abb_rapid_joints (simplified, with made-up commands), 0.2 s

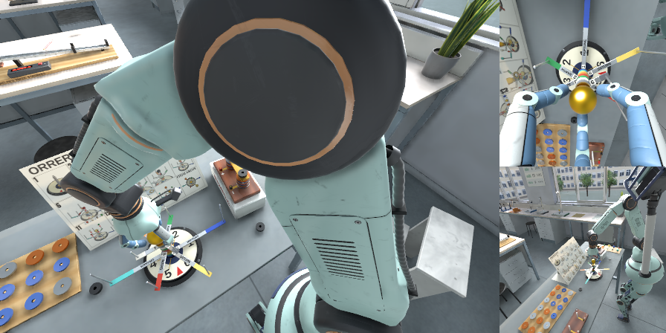R joints -38 15 115 -6 46 -110, 333 258 1015, 1 -1 -100, -88 47 -1, 49, tips 0 -32 146, 28 16 146, -29 16 147. Torso joints 294. Base. Camera 34 168 1541, 52 -34 -78, -55 -84 0
MoveAbsJ [-37.8,14.6,114.5,-6.3,45.8,-110.3], v10, fine, tool0;
g_MoveTo 48.9;
Set_thumb [0.0,-32.3,146.2];
Set_index [27.9,16.5,146.2];
Set_middle [-28.5,15.9,146.5];
Set_torso [294.5];
Set_base [0.0,0.0,0.0];

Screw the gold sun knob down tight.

MoveAbsJ [-37.9,14.7,114.4,-6.5,46.0,-139.5], v10, fine, tool0;
g_MoveTo 49.1;
Set_thumb [0.0,-31.7,146.2];
Set_index [28.0,16.5,146.1];
Set_middle [-28.7,15.9,146.5];
Set_base [-0.1,0.0,0.0];
